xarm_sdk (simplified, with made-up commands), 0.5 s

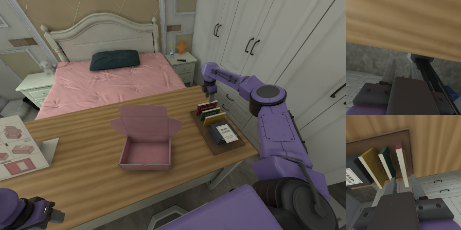R 625 -483 157, -2 -21 -98, 100 -7 0, 40. L 287 352 129, -7 0 -100, -3 -100 0, 40. Base. Head -21 48. Camera 124 -29 688, 63 -24 -74, -36 -93 0
right.set_servo_cartesian([625.4, -482.8, 157.0, -179.9, 12.0, 86.3])
right.set_gripper_position(364)
left.set_servo_cartesian([287.4, 352.0, 129.2, 179.9, 4.2, -1.9])
left.set_gripper_position(361)
base.move(0.0, 0.0, 0.0)
head.move(-21.3, 47.8)

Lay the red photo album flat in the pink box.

right.set_servo_cartesian([627.9, -485.6, 95.7, -179.9, 12.0, 86.2])
left.set_servo_cartesian([287.4, 352.2, 129.2, 179.9, 4.2, -1.9])
